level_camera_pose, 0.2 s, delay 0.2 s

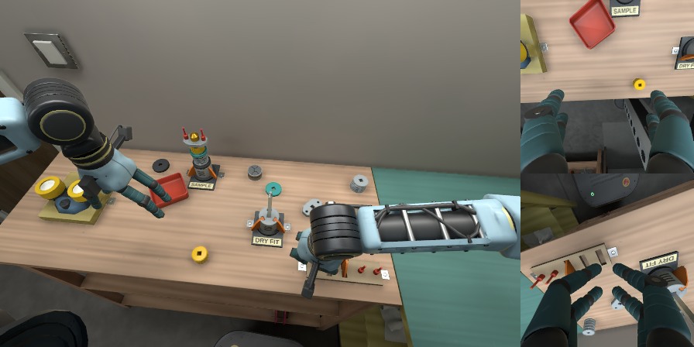R 121 542 186, 6 98 19, -91 -2 40, 14, tips 18 -15 131, 19 15 131, -19 15 131, -19 -15 131. L -261 423 256, 0 100 0, 99 0 -15, 112, tips 19 66 131, 19 -66 131, -19 -66 131, -19 66 131. Base. Camera 1481, 0 79 61, 100 0 0
R530635297506598519409498540014t500500500i500500500m500500500r500500500 L435606314500600500599500485112t500500500i500500500m500500500r500500500 B500500500

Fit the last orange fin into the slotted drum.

R551638289502598520400500510014t500500501
